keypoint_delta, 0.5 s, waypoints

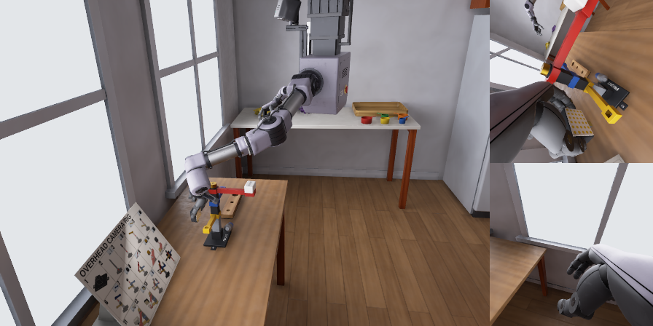R 113 598 2179, -13 88 -45, -96 0 28, 48, tips 15 16 124, 23 78 126, 5 79 125, -11 40 66, -27 38 59. L -225 686 1186, -41 91 9, -23 -1 -97, 52, tips 15 -12 124, 23 -80 126, 5 -79 125, -12 -43 55, -28 -40 51. Base. Camera 897, -2 38 92, 100 5 0

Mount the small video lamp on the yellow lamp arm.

R501501499505499499496499502t500500500i501500500r500500499l500500500 L501500499504500513497500485t501475496i499513498m500512497r500501501l500500500 B460489500
